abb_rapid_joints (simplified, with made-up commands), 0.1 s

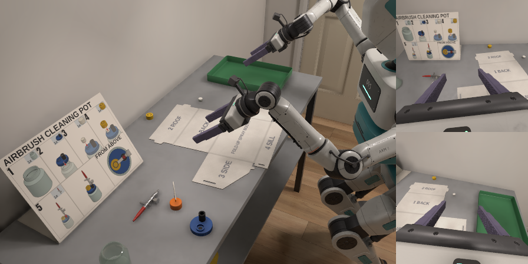R joints 143 45 -122 115 -104 73 87, 563 -255 217, 74 -20 -64, -31 -95 -6, 100. L joints 80 31 -33 68 -124 82 3, 728 261 217, 72 -27 -64, -30 -95 6, 100. Torso joints 194. Base. Camera 645 1230 919, 9 -80 -59, -100 -8 -4
T_ROB_R: MoveAbsJ [143.2,45.0,-121.9,114.5,-103.6,73.4,86.8], v10, fine, tool0;
T_ROB_R: g_MoveTo 100.0;
T_ROB_L: MoveAbsJ [80.2,30.8,-32.6,68.3,-123.8,82.2,3.3], v10, fine, tool0;
T_ROB_L: g_MoveTo 100.0;
Set_torso [194.1];
Set_base [0.0,0.0,0.0];

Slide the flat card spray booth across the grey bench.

T_ROB_R: MoveAbsJ [143.8,44.8,-121.6,113.8,-102.7,73.6,85.9], v200, fine, tool0;
T_ROB_R: g_MoveTo 99.4;
T_ROB_L: MoveAbsJ [81.2,30.5,-32.5,67.6,-123.8,82.7,3.1], v200, fine, tool0;
Set_torso [168.4];
Set_base [0.2,0.0,0.0];
